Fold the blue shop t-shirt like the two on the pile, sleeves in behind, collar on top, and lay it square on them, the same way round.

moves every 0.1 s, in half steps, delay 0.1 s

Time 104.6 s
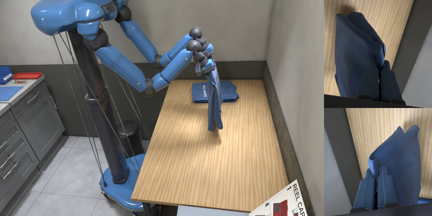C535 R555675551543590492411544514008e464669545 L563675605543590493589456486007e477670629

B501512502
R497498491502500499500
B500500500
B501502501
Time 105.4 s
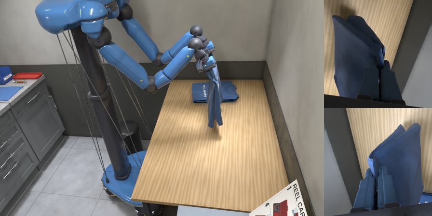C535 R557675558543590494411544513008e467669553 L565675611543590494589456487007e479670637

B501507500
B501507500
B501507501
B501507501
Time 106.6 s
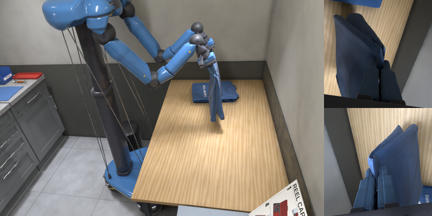C535 R560675571543590494411544512008e470669565 L567675625544590494589456488007e481670649

B501510501
B501510502
B501510502
B501510501
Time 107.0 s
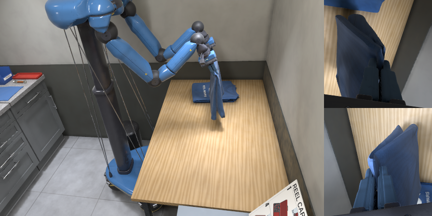C535 R562675577543590494411544512008e472669570 L569675630544590494589456488007e482670654

B501509501
B501509502
B501508502
B501508501
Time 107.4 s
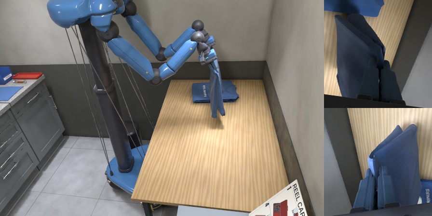C535 R563675582543590494411544511008e473669574 L570675635544590495589456489007e483670658

B501507501
B501506501
B501506501
B501505500
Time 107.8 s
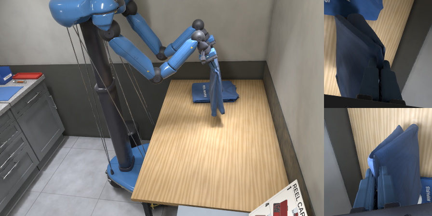C535 R564675585543590494411544511008e474669578 L571675639544590495589456489007e484670661

B500504500
B500503501
B500502501
B501501500
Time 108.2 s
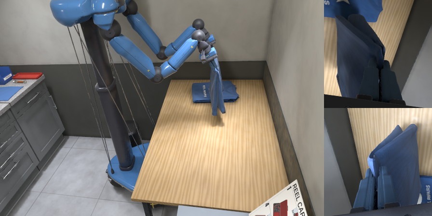C535 R564675587543590495411544511008e475669580 L571675641544590495589456489007e484670663

hold
hold
hold
hold
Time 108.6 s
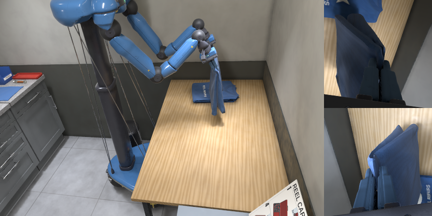C535 R565675588543590495411544511008e475669580 L571675641544590495589456489007e484670664

hold
hold
hold
hold
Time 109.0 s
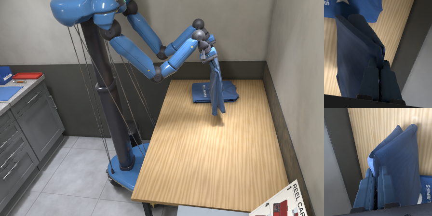C535 R565675588543590495411544511008e475669580 L571675641544590495589456489007e484670664

hold
hold
hold
hold
